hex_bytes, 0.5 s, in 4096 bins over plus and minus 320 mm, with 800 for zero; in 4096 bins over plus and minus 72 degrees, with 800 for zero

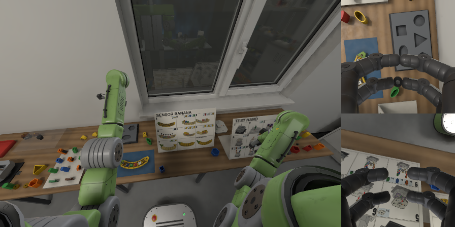R 493 612 298, 0 100 0, -94 0 -35, 23, tips 18 -19 131, 18 19 130, -18 19 130, -18 -19 130. L -326 496 452, -38 93 0, 0 0 100, 0, tips 19 8 130, 18 -5 130, -18 -13 130, -18 13 130. Base. Camera 801, 0 73 69, 100 0 0

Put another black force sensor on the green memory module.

800800800800800800D1780080080080080080080080080080080080076471C8E28058287F4FFF800800800800800800800800800800800800800800800
